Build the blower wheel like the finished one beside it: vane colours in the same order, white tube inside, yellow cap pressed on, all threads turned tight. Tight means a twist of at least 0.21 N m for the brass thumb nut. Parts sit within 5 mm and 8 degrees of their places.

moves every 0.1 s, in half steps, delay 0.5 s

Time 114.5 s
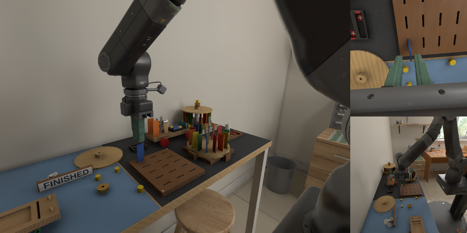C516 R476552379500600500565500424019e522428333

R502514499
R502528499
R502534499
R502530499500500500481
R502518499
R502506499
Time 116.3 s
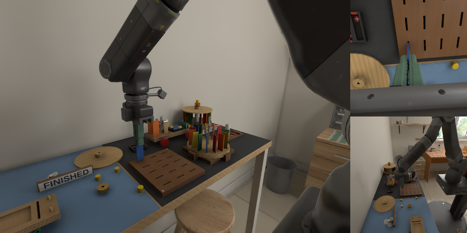C516 R476555380500600500564500423002e520430334

R620496527500514500500
R620498527501512497500
R620496527501512497500
R620496527502512499500
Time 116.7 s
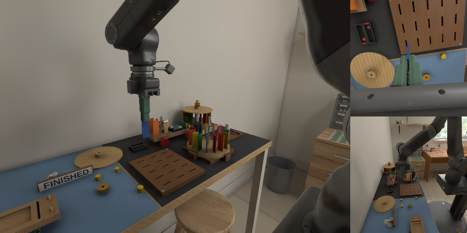C516 R483535381499600500557500418002e532421328

R621496529500512500500
R619498532499512498500
R610498546501514497500
R601502562502514499500
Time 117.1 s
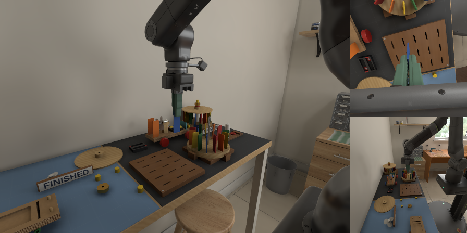C516 R509534387500600500549500413002e546416328

R582518574502514499500
R562540574501514497500
R531562547501510497500
R509572518500506500500
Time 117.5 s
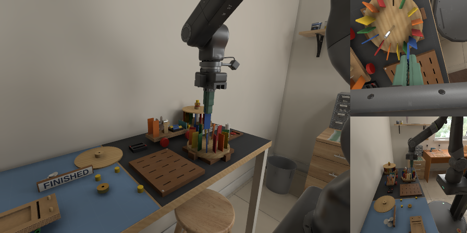C516 R534534394499600499540500409002e557414329

R500562500
R499542498
R498520496
hold
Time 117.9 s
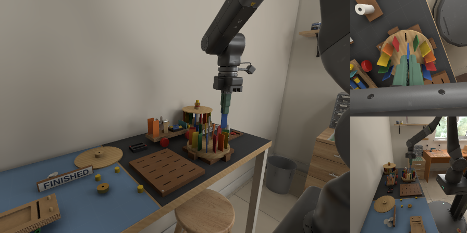C516 R550539409500600500531500405002e560417340

hold
hold
hold
hold
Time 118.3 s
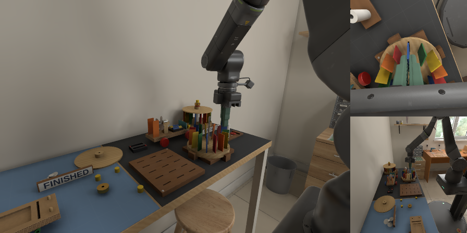C516 R551551410500600500529500404002e557422350

R499500498
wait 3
R499502498
R498508496
R498512496
R501510497
R502508499
R501506497
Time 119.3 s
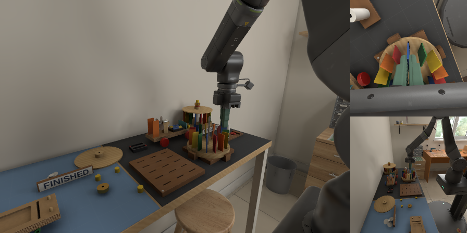C516 R550552410500600500529500404002e557422350

hold
hold
hold
hold
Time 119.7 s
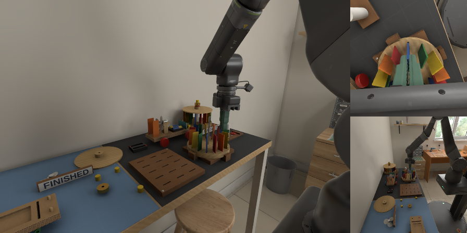C516 R550554410500600500529500404002e556423352

R499506498
R499510498502502499511
R501508497
R501502497500500500500
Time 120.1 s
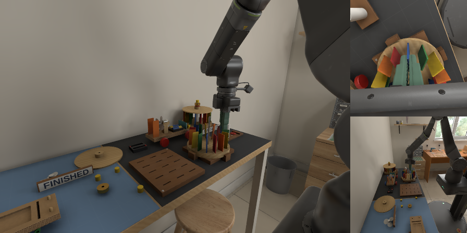C516 R550555410500600500529500404002e556424352

hold
hold
hold
R501496497
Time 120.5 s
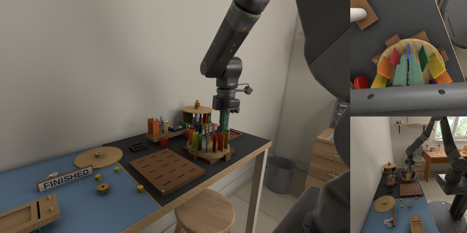C516 R550556410500600500528500404002e555424353

R501482497
R501468502500500500507
R510452519500498500500
R521446543500496500515
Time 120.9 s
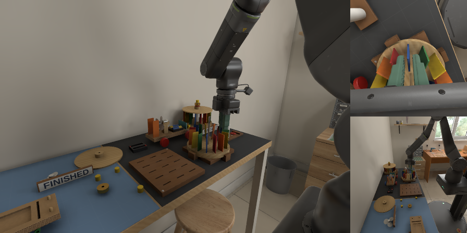C516 R550557410500600500528500404013e555424353

R534464573500494500500
R543490595500494500508
R545512598500494500500
R538522581500494500500
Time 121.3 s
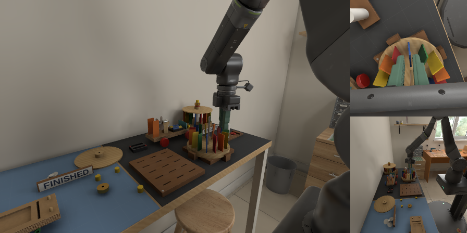C516 R550552410500600500529500404013e556423351

R523528544
R507530512
R501518497
hold
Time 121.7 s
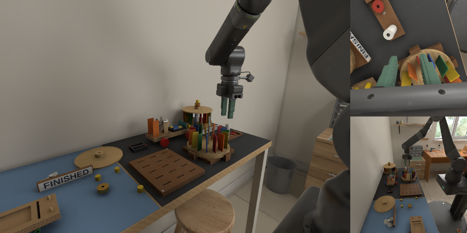C516 R558546428500600500533500405036e560425356

hold
hold
R498510496
R498522496
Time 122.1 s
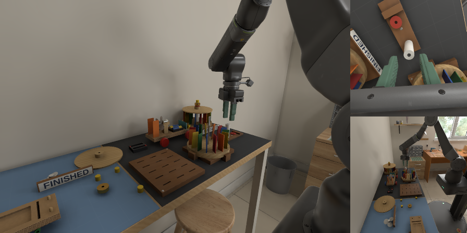C516 R562553436500600499535499406036e561432367

R499534498
R499540498
R500534496
R499520498502500499464
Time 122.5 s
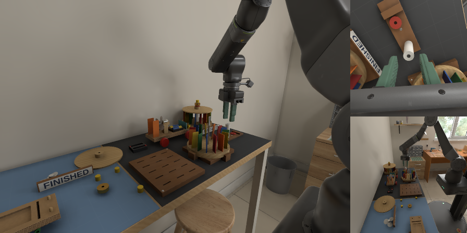C516 R562553436500600500535500406036e561432367

R501508497
hold
hold
hold
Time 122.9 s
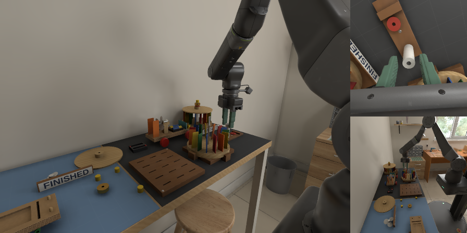C516 R562561436500600499535499406036e560436371

hold
R499496498
R499480498
R499460498
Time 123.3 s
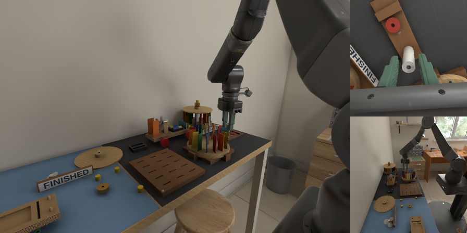C516 R562563436500600500535500406021e560437372

R501424497
R500394496
R497376495
R492376489
R470396464
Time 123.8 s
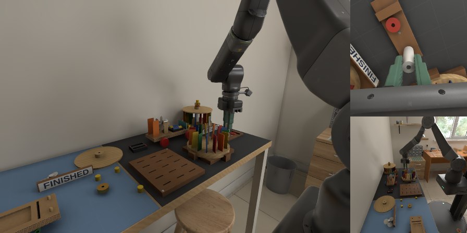C516 R562561436500600500535500406018e560436371

R446422436
R426458415
R418486405
R419500402
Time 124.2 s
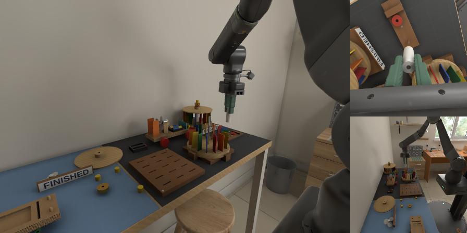C516 R562541436500600500535500406018e562428361

R426502412
R450512440
R474522468
R492518489499500503500
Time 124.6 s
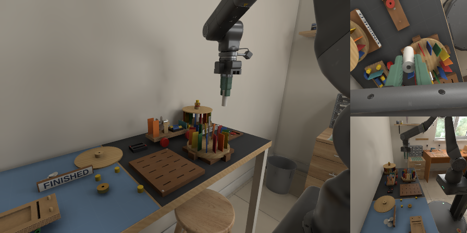C516 R551524424501600501535500406018e561419344

hold
hold
hold
R500506500
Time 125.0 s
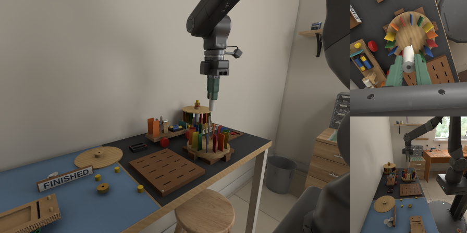C516 R537525407501600501535500406018e558415333

R502514499
R502516499
R502510499
hold
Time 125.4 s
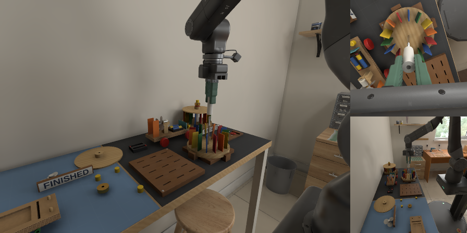C516 R535527405500600500535500406018e558415333

R501500497
hold
hold
R499508498
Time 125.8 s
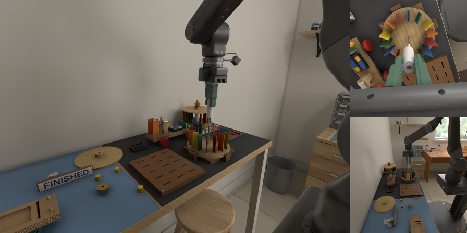C516 R536530405500600500535500406018e557415335

R499520498
R502530499
R502532499
R501524497
R499514498
R501510497
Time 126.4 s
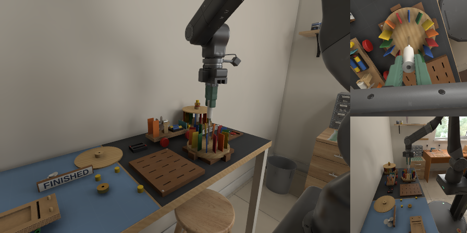C516 R535531405500600500535500406018e556416335

R501508497
hold
hold
R502500499
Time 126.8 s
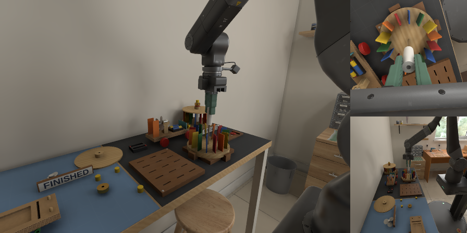C516 R536538406500600500535500406018e555417339

R502494499
R501496497
R501502497
R501506497
R502506499
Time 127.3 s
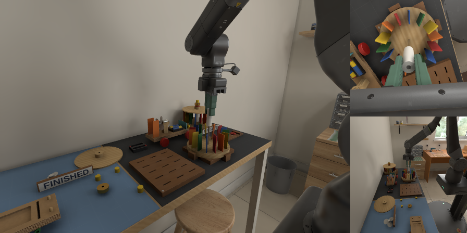C516 R535538405500600500535500406018e554418339

hold
hold
R501500497
hold
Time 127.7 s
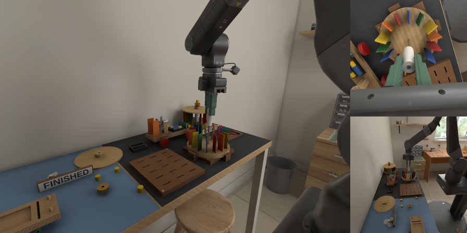C516 R536538405500600500535500406018e554418339

R499502498
R499514498
R501528497
R501542497
R502550499
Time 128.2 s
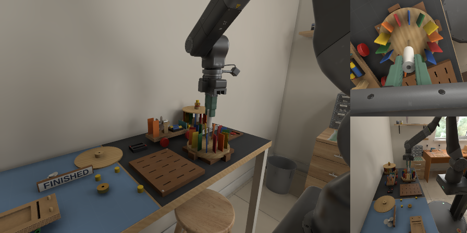C516 R536539405500600500535500406018e554418340

R500554500
R501550497
R501536497
R501522497500500500511
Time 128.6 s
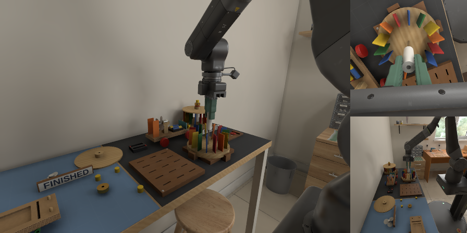C516 R536543405500600500535500406018e553419342

R501510497
hold
hold
R500494500
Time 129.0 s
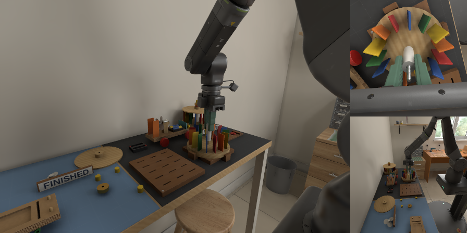C516 R536554405500600500535500406018e549423349

R500480500
R502460499
R501426497
R494402497500500500503
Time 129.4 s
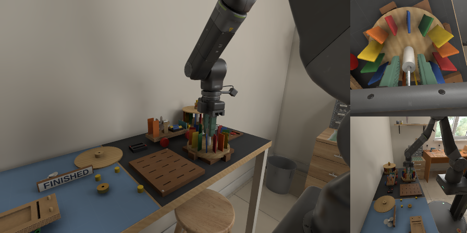C516 R536557405500600500535500406029e548425351

R460412492
R419442488500500500505
R388472485
R377492481
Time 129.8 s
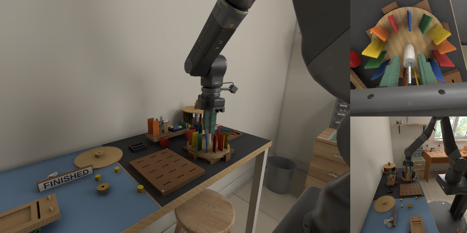C516 R536553406500600500535500406029e549423348

R373500481
R373500481500500500504
R373500481
R373500481
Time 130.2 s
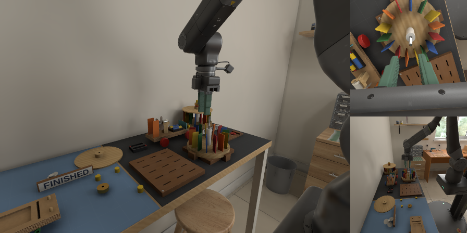C516 R527536404500600500535500406034e551418338

R373498481
R373498481501500502504
R373500483
R375502482
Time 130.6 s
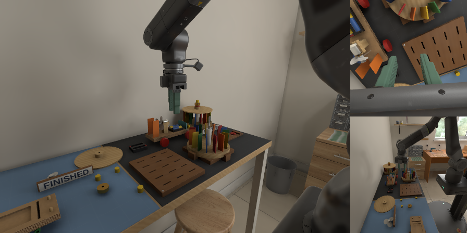C516 R500535401501600500535500406038e539421337

R375506482
R382516483499500503504
R409554487
R443592491
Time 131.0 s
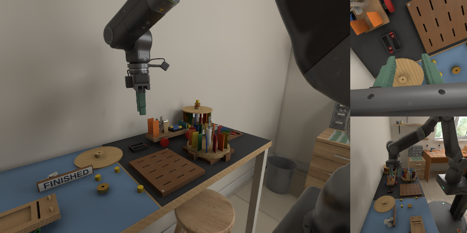C516 R472535397501600500535500406042e525429337

R476612497
R496610500
R503584501
R504552500500498500503
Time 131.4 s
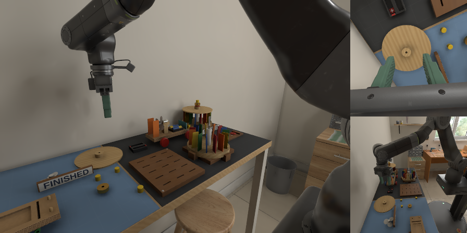C516 R445537393501600500535500406046e509441338

R504522500
R502506499501500502500
hold
hold
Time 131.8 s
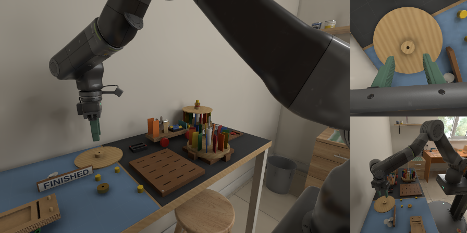C516 R436559392500600500534500406046e498453341

hold
hold
hold
R504498500
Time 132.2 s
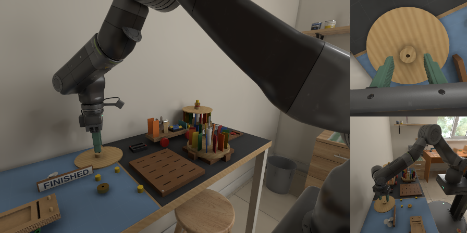C516 R436566392500600500535500406049e496457342

R505496502
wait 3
R500516500
R500530500
R500534500
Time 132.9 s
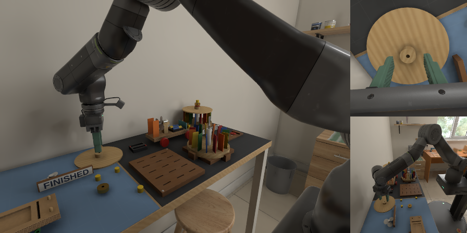C516 R437566392500600500535500406049e497457342

R500526500500500500460
R502516499500500500460
R502504499500500500460
R502498499500500500460
hold
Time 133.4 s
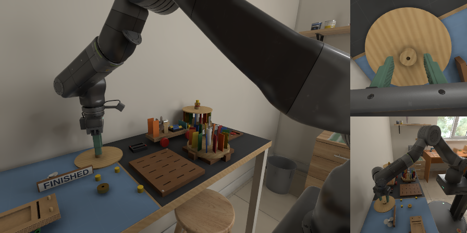C516 R437569392500600500535500406049e496459343

hold
R503494501
R503480501
R503462501
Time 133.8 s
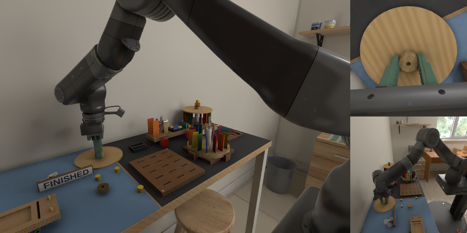C516 R436573392500600500535500406027e494461343

R502430499
R502400499
R502380499
R507378501
R524386503
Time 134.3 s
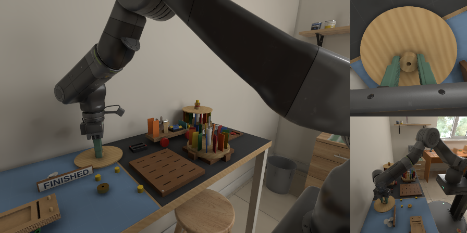C516 R436572392500600500535500406027e495460343

R548400506
R583438511
R611476514
R624496516
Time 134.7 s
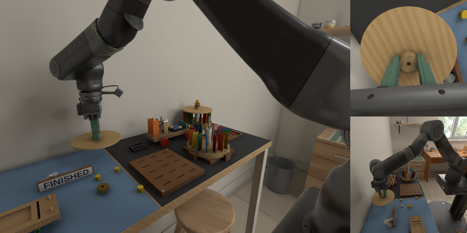C516 R436553392500600500535500406027e500451340

R626498515
R626498515
R626498515
R626498515
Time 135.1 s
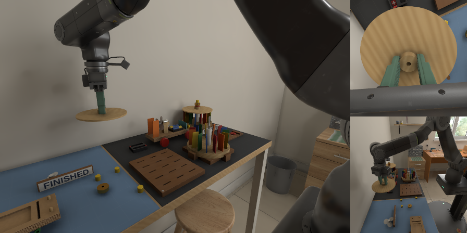C516 R446533394500600500535500406027e511439337

R625498513
R623498514
R624498516
R624498516
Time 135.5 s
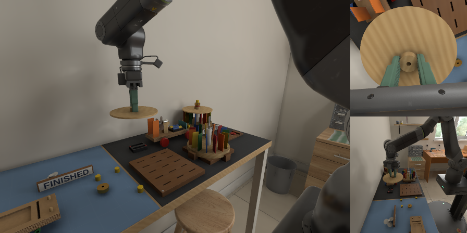C516 R473533397500600500535500406027e526428337

R623498514
R617500513
R606502512
R572512507
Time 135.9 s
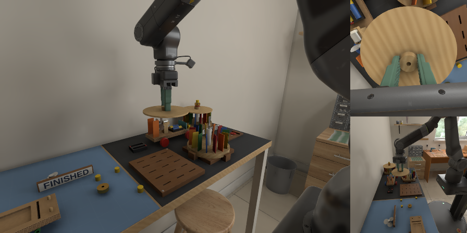C516 R499533401500600500535500406027e540421336

R534520505
R509516500
R502504499
hold
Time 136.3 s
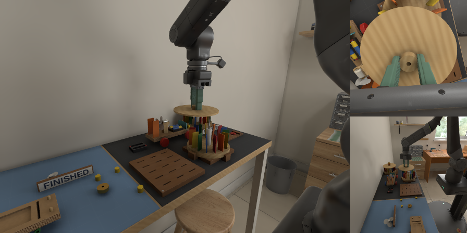C516 R526533404500600500535500406027e552417336

hold
hold
hold
hold
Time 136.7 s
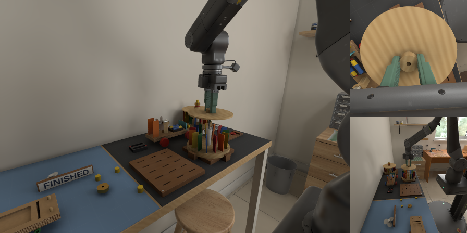C516 R536536406500600500535500406027e555417338

R498500496
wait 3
R502504499502500499500
R502512499501500497500
R501514497
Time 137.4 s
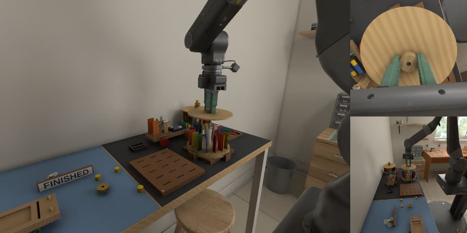C516 R535536405500600500535500406027e555417338

R501510497
R501504497
hold
hold
R501510497
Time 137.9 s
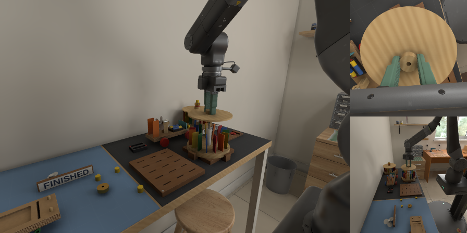C516 R536538406501600500535500406027e554417339

R501522497
R501526497
R502524499
R502514499
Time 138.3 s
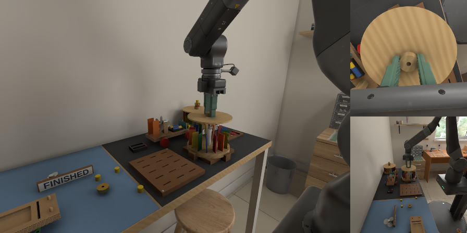C516 R535539405502600500535500406027e554418340

hold
hold
R499504498
R499512498
